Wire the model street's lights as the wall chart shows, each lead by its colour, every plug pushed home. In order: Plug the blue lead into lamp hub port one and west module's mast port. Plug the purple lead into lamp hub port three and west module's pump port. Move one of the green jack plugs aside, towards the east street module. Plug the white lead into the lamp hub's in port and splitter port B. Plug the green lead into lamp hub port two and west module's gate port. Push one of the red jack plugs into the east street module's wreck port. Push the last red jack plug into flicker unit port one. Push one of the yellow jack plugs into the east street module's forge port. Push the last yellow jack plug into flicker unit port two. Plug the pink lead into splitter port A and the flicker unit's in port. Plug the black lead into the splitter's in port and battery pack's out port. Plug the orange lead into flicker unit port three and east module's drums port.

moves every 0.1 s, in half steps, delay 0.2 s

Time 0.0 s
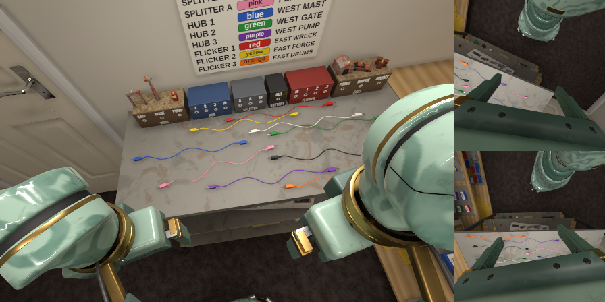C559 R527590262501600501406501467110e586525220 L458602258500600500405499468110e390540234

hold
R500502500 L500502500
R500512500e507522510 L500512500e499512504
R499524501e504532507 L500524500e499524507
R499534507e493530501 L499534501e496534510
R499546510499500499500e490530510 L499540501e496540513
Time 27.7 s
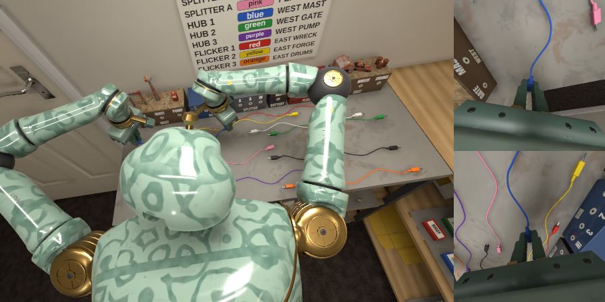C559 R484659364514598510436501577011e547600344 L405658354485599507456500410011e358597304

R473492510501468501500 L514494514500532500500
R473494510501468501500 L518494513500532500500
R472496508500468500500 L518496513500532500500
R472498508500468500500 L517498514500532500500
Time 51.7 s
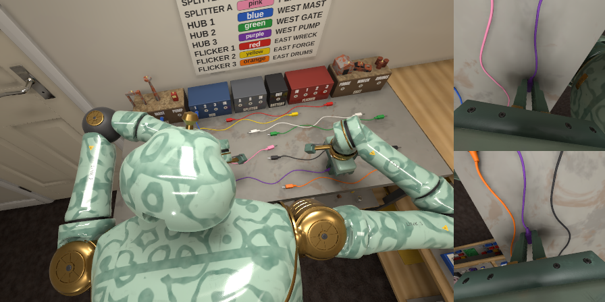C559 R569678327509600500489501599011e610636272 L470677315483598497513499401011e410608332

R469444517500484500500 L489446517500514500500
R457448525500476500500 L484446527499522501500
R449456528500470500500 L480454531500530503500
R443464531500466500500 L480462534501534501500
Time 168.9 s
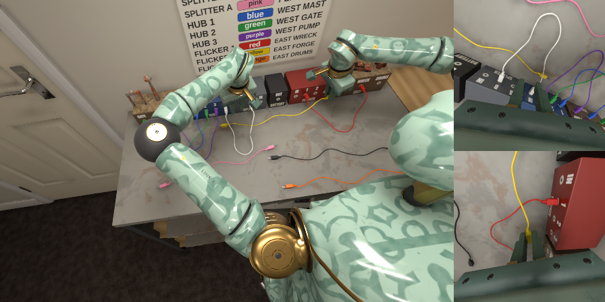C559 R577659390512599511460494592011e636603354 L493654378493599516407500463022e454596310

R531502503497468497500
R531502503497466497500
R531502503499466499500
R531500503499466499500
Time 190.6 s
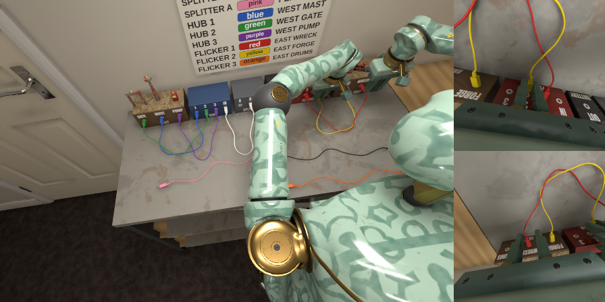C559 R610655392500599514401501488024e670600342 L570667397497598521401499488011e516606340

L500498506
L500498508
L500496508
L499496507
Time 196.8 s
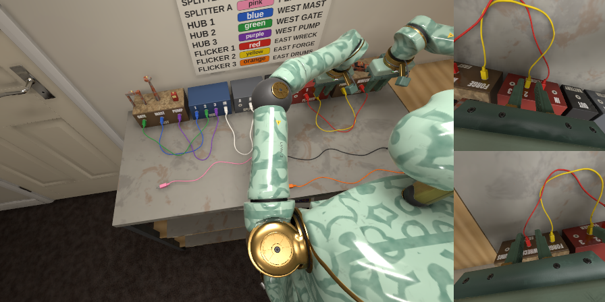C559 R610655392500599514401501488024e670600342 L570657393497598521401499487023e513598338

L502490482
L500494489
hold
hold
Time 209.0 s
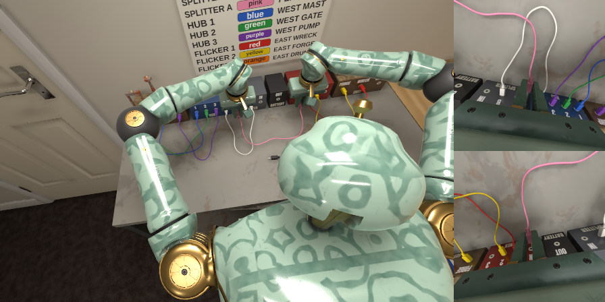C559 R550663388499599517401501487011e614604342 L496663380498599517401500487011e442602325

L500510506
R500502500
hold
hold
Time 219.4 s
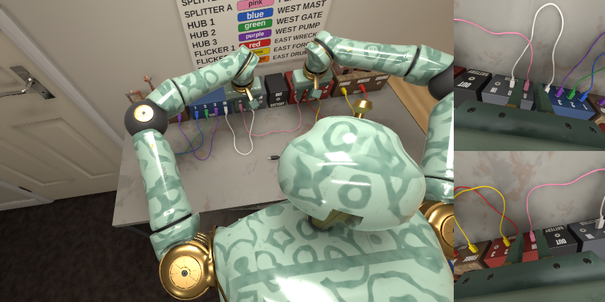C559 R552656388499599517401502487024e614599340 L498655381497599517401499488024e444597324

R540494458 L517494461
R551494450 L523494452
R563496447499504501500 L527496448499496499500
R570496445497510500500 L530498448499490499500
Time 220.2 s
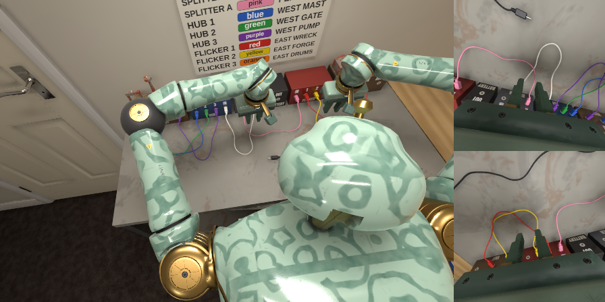C559 R575655369501598517400501501024e639600325 L508654363495598517403499475024e445594323

R558502465500534500500 L524500468499470499500
R553504468499536499500 L521502470499470499500
R550504471499536499500 L519504473500470500500
R547504474499534499500 L519504476500470500500
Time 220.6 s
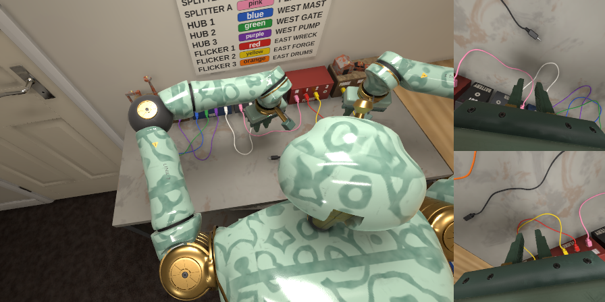C559 R587655362505598517403501523024e647602318 L513655357492599515410499456024e449593324

R544502476499534499500 L520504478500470500500
R541502476499534499500 L519504479500470500500
R540506478500534500500 L516504482500470500500
R537506481500534500500 L514506480500470500500
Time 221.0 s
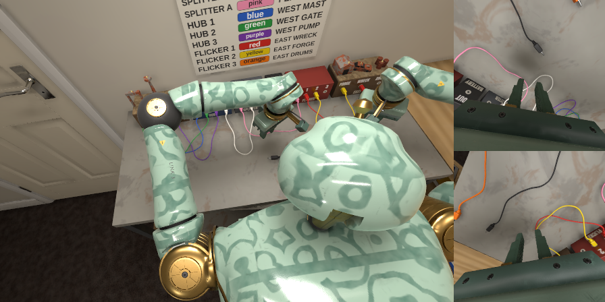C559 R598657357510599514414501550024e654607309 L518656352488598513424499434024e455593326

R536504482499534499500 L513506482500470500500
R533506482500534497500 L513506485500470500500
R530508482501532499500 L513506485500470500500
R530508485500532500500 L513506485500470500500
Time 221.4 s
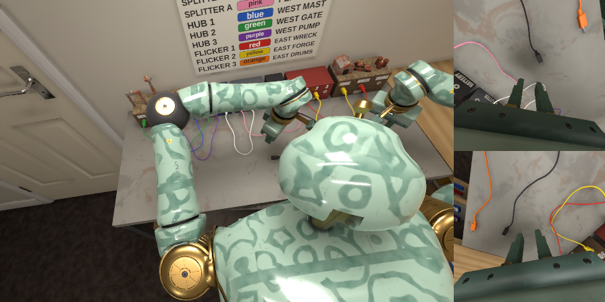C559 R605658353512599511427501569024e657610305 L520657348486598510439499421024e458594326

R530508485500534500500 L511508486500470500500
R528508483500534500500 L510508487500470500500
R526508486500534500500 L510508487500472500500
R524508487499534499500 L510510487501470499500
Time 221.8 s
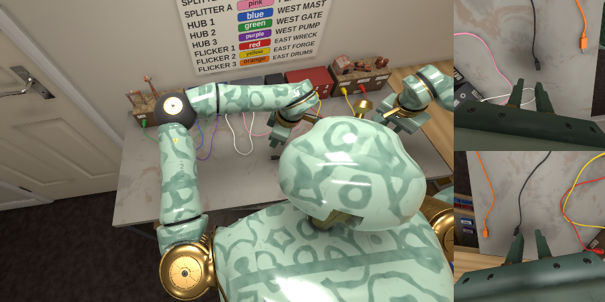C559 R613660349515599508450501586024e661614299 L523659345483598506462499408024e462596328

R521512487499534499500 L510512487501470499500e508522509
R521514487500534500500 L509512489500470500500
R521514487500534500500 L507514490500470500500
R520516489500532500500 L507518490500472500500
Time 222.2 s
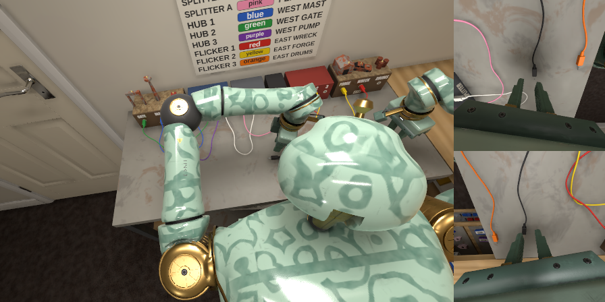C559 R617662347517599504471502596024e662616297 L525661343483599503481500402024e463598329

R514520492501526499500 L504520493500476500500
R511522492501520499500 L501522493500480500500
R509524494500512500500 L500524494
R506522497 L499524496
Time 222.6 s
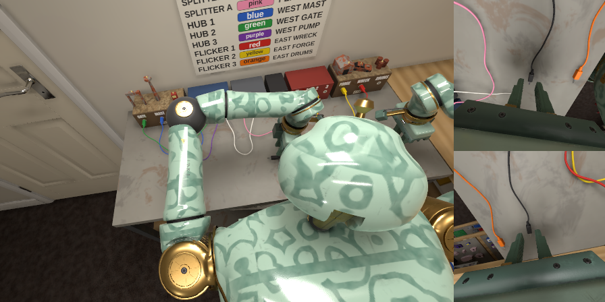C559 R621667345517599500493501600024e663619294 L527666341483598499501499400024e465602330

R504514499 L497514497500500500500
hold
hold
R499498499
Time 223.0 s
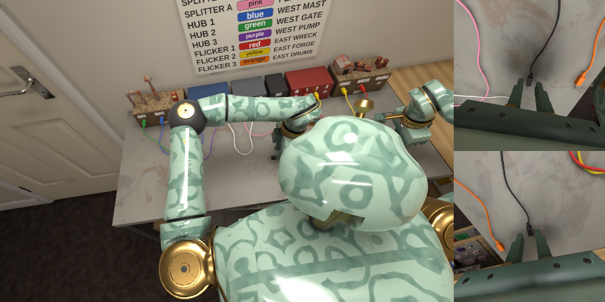C559 R623671345517599499496501600024e664621293 L526670341483598499504499400024e465606331

hold
R500502500 L499502499
R500506500 L497506500
R500510500 L496512499500498500500
R500512500501502499500 L496514499
R501514499 L496516499501498499500
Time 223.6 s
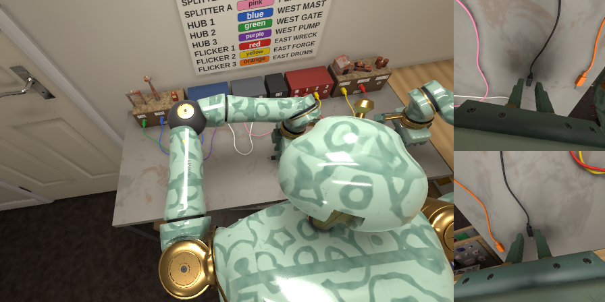C559 R623672345517599499496501600024e664621293 L526671341483598499504499400024e465606331

R501514499 L494516497
R501514499 L496516499
R501512499 L499514499
R503508500 L499510499
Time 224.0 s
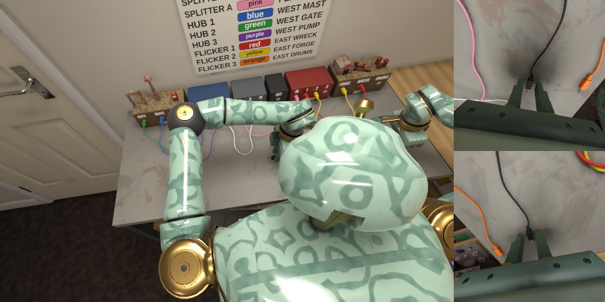C559 R623675345518598500497501600024e664622292 L525675341483599499505500400024e463609332

R500506500 L499504499
L499502499
hold
hold
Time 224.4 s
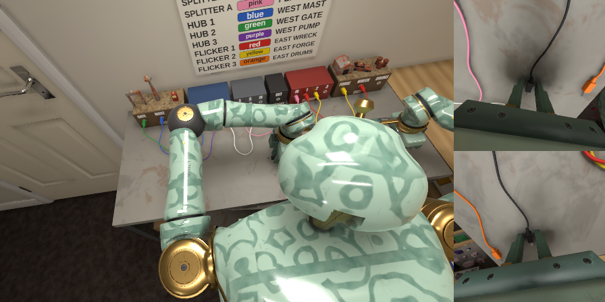C559 R623677345518598500497501600024e664622292 L525677341483599499505500400024e463610332

R501498499
hold
R500498500500500500476 L500498500500500500476
hold
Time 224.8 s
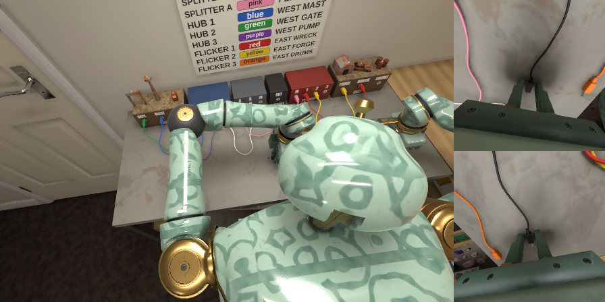C559 R623677345518598500497501600024e664622292 L525677341483599499505500400024e463610332

hold
hold
hold
hold
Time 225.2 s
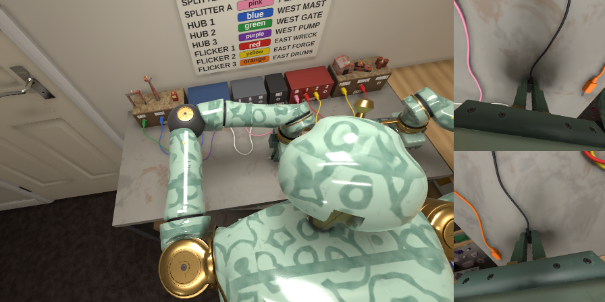C559 R623677345518598500497501600011e664622292 L525677341483599499505500400011e463610332

R499484499 L499484499
R494466500 L499466501
R486452508500494500500 L499450507500504500500
R477444514500488500500 L497444514500512500500
R469446520500480500500 L496446521500520500500
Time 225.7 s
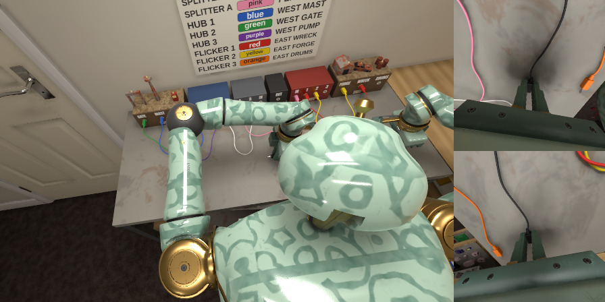C559 R622672345518598500496501600011e663620294 L524672341483599499505500400011e463606331

R462454524500472500500e481458538 L496452524500526500500e500476494
R457462528500468500500 L494462525500528500500e499478493
R457468528500468500500 L493472527500528500500
R455474525500466500500 L496476527500528500500
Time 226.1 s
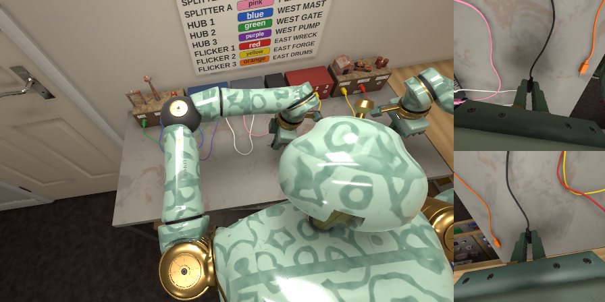C559 R615662350518598503479501598011e659612302 L524661346483599501489499401011e462599329

R457480525500468500500 L497482525500528500500
R457482528501468501500 L496484527501530501500
R456484527501468501500 L494484525501530501500
R456486524500468500500 L494486525501528499500
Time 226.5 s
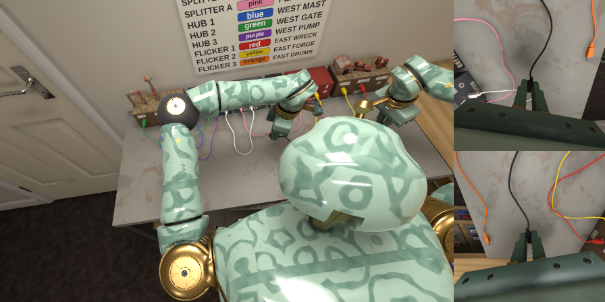C559 R606657356517598506458502591011e655607308 L523657351484599504470499405011e462596328

R456488527500468500500 L496490527501528499500
R456490527501468501500 L494494525500530500500
R457492525501468501500 L496494524500530500500
R456492524500466500500 L497494523500528500500
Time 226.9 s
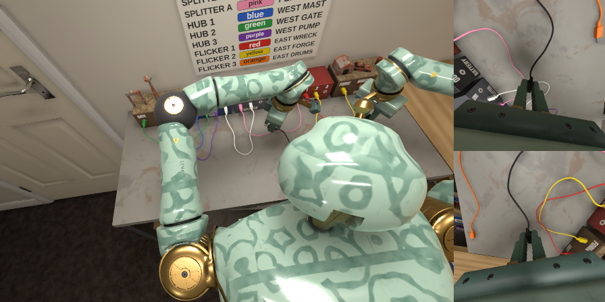C559 R595654362515598510435502576011e647601317 L521654358486599508447500415011e462594327

R457494525500468500500 L496496524500528500500
R457496525501468501500 L497498525500530500500
R457496525501468501500 L497500525500528500500
R456496524500468500500 L496500524501528501500
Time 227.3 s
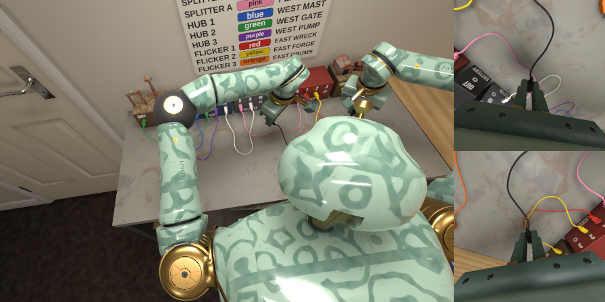C559 R586653368512598513419502558011e641599323 L520653363488599511430499429011e461594327

R456498524500468500500 L496502524503530500500
R457500525501468501500 L496504524501530499500
R459502524501468501500 L497506523500528500500
R459502524500468500500 L497506523500528500500
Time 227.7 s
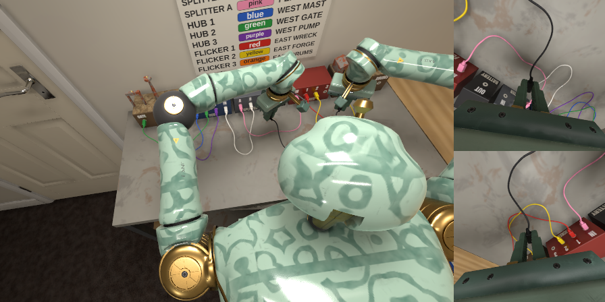C559 R577652373509598516408502539011e636598327 L520654368490599514417499444011e461594327

R457504525500468500500 L496508524500528500500
R457506525501468501500 L494512525500528500500
R456506527501466501500 L497514525500530500500
R455508528501468501500 L498518527501530499500
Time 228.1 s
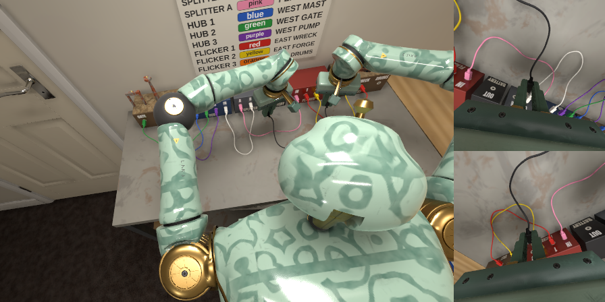C559 R567654379504598517401502513011e627598333 L519656375493599515406499465011e460597328

R456512529500470500500 L497524528501528499500
R462518529500480500500 L494530531500516500500
R469522528 L496536530500506500500
R480518522 L497530520
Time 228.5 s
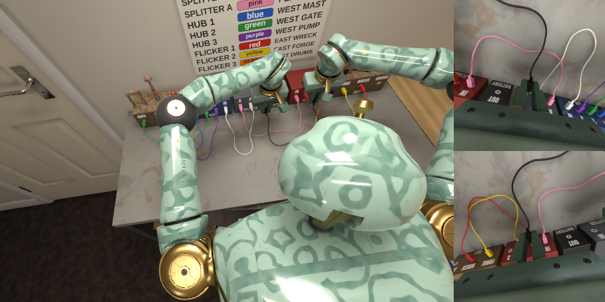C559 R558655385500599517400501491011e621599337 L518660380497599516401500484011e460600329

R490514513 L497522511
L499510504
R500500500
hold
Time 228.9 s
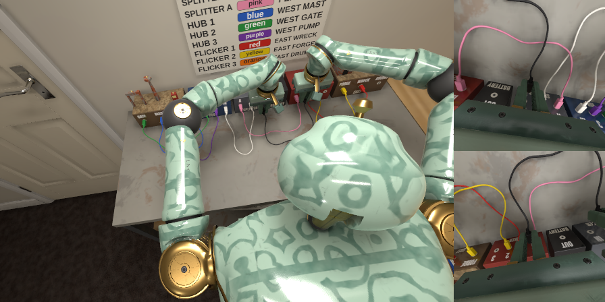C559 R553660390499598517401501488011e615601341 L517667385497599516401500487011e462605331

hold
L500498500
L500496503
L503496506501502501500
L501496510
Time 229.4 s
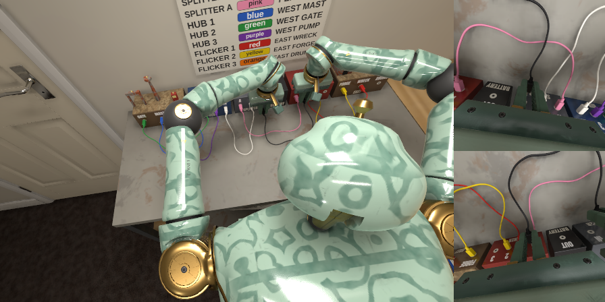C559 R553660390499598517401501488011e615601341 L517667385498599516401500487011e462605331

L499496510
L499498510
L499498510
L500498508
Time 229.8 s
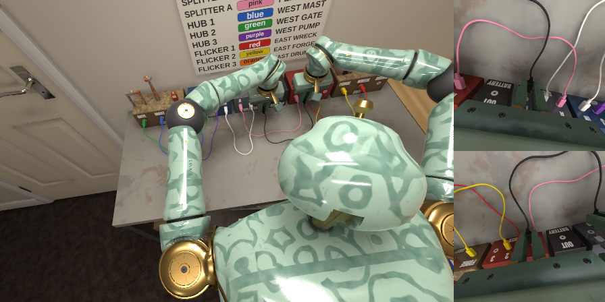C559 R553660390499598517401501488011e615601341 L517667387497599517401499488011e464605331

L500498506
L499500504
L499500504
L499498504
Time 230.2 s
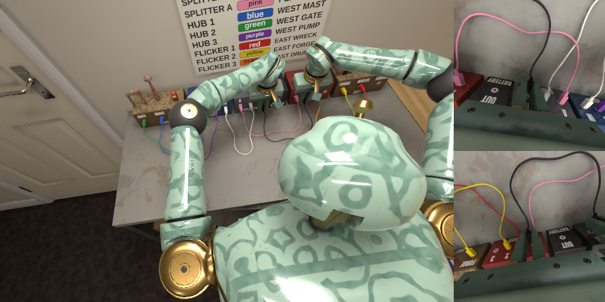C559 R553660390499598517401501488011e615601341 L517667390497599517401499488011e465606331

L500498503
L499498504
L499498507
R500500500 L500498508
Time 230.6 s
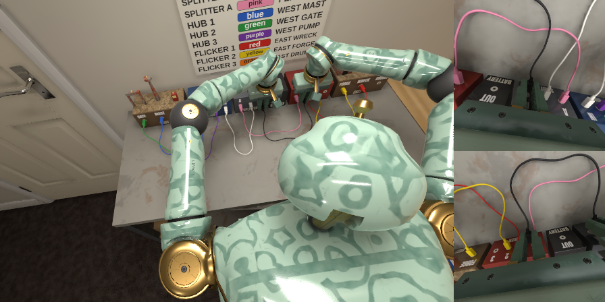C559 R553660390499598517401501488011e615601341 L517667390497599516401499488011e466607331

L500496508
L500496508
L500496508
hold
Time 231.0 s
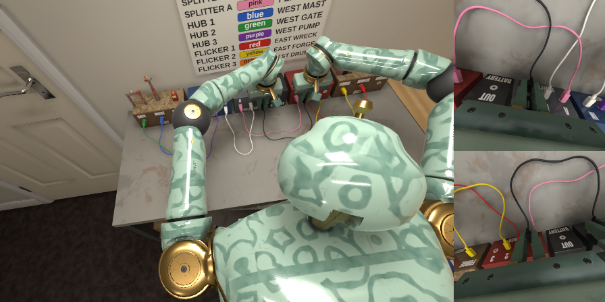C559 R553660390499598517401501488011e615601341 L517667392497599516401499488011e467607332

hold
hold
L501496507
L500496508
L500496508
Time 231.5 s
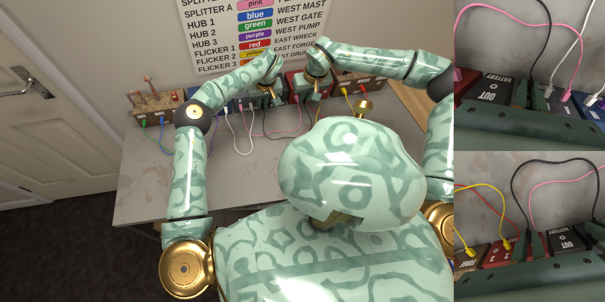C559 R553660390499598517401501488011e615601341 L516667392497599515401499488011e468607332

L500496508
L501496510
L500496511
hold
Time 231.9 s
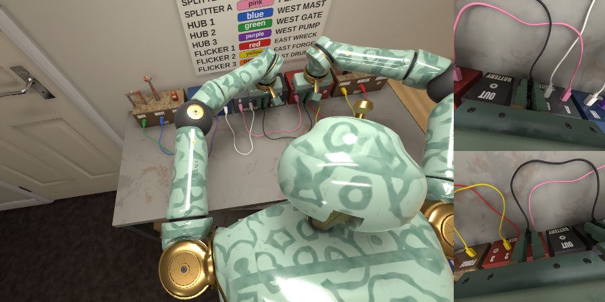C559 R553660390499598518401501488011e615601341 L516667393497599515401499488011e468607332

hold
L501496507
L500496508
L500496508
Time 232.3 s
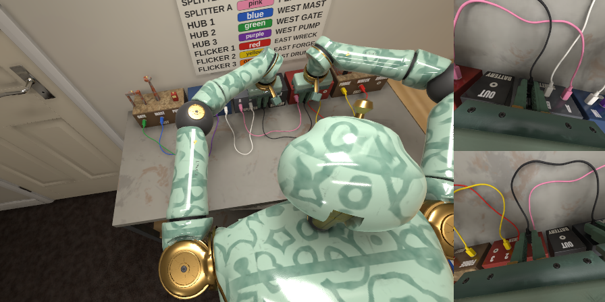C559 R553660390499598517401501488011e615601341 L516667393497599515401499488011e469608332

hold
L500496511
hold
hold
hold
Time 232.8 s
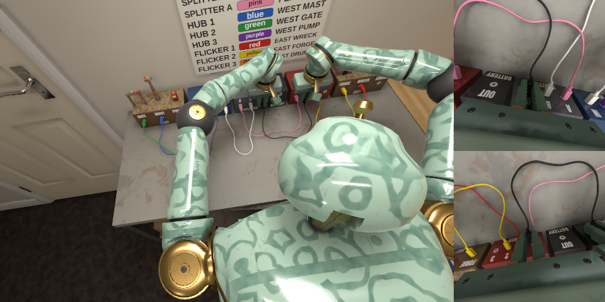C559 R553660390499598518401501488011e615601341 L516667394497599515401499488011e469608332

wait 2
L500496508
L500496506
L500496503
L501496501
hold
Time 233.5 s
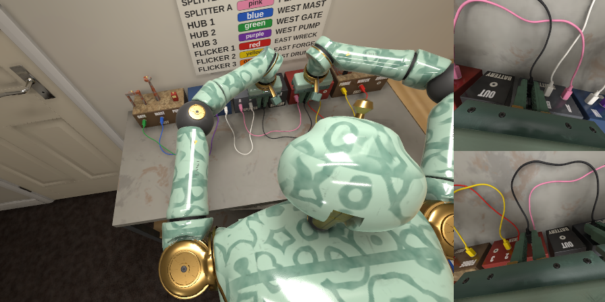C559 R553660390499598517401501488011e615601341 L516667394497599515401499488011e469608332

L501496501
hold
L501496499
hold
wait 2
